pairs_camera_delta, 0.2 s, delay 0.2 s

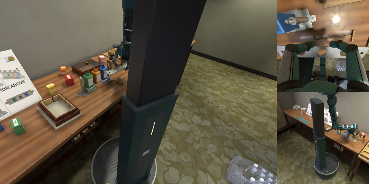R -119 -186 1064, -13 78 61, 94 -10 32, 52, tips 0 -33 152, 26 15 151, -35 20 153. Base. Camera 634, 12 -79 -61

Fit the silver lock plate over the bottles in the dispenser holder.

position x=-77 y=-12 z=-81 rotation rx=+0.6 ry=-2.6 rz=-1.1 grip=-15 thumb thumb_x=+0 thumb_y=+4 thumb_z=-1 index index_x=-7 index_y=-4 index_z=-2 middle middle_x=+13 middle_y=-7 middle_z=-3 | base forward=+0 left=+0 turn_left=+0.0
